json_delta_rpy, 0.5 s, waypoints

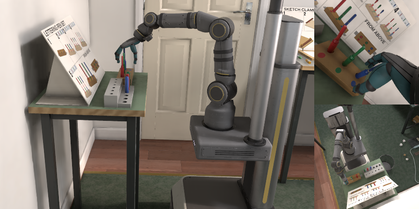R 481 -138 73, 4 0 -100, 100 -1 4, 62, tips 13 2 105, 17 77 106, 3 77 105. Base. Camera 371 1404 472, -2 -93 -37, -100 1 4

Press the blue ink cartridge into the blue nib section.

{"arm": {"position": {"x": -3.1, "y": -1.4, "z": -22.1}, "rotation": {"roll": -0.1, "pitch": -0.1, "yaw": 0.0}, "thumb": {"thumb_x": 0.2, "thumb_y": -0.1, "thumb_z": 0.0}, "index": {"index_x": 0.0, "index_y": 0.1, "index_z": 0.0}}}
